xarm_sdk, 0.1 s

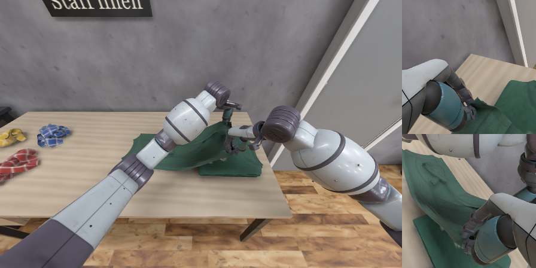R 585 -149 985, 0 0 -100, 84 55 0, 0, tips 24 56 150, 35 69 153, 6 66 152. L 797 -139 984, 0 -1 -100, -88 47 -1, 0, tips 24 -53 151, 29 -74 156, 6 -70 154. Base. Head 0 43. Camera 197 0 1451, 73 0 -68, 0 -100 0
right.set_servo_cartesian([585.2, -149.4, 985.3, -179.9, 0.1, 123.2])
right.set_gripper_position(0)
right.move_thumb(23.6, 55.8, 149.6)
right.move_index(35.4, 69.5, 153.4)
right.move_middle(5.9, 66.3, 152.1)
left.set_servo_cartesian([797.0, -138.8, 984.0, -179.5, -0.3, -117.9])
left.set_gripper_position(0)
left.move_thumb(24.3, -53.4, 150.5)
left.move_index(28.7, -74.0, 155.5)
left.move_middle(6.1, -70.2, 154.3)
base.move(0.0, 0.0, 0.0)
head.move(0.0, 43.0)

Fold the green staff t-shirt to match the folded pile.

right.set_servo_cartesian([581.2, -150.4, 986.3, -179.9, 0.0, 123.2])
right.move_thumb(25.9, 81.9, 136.5)
right.move_index(29.4, 48.2, 143.6)
right.move_middle(6.5, 58.6, 148.1)
left.set_servo_cartesian([793.0, -137.8, 985.0, -179.5, -0.3, -118.0])
left.move_thumb(26.4, -83.4, 135.2)
left.move_index(28.8, -46.3, 143.3)
left.move_middle(6.9, -58.4, 148.0)
base.move(-0.1, 0.0, 0.0)
head.move(0.0, 42.9)
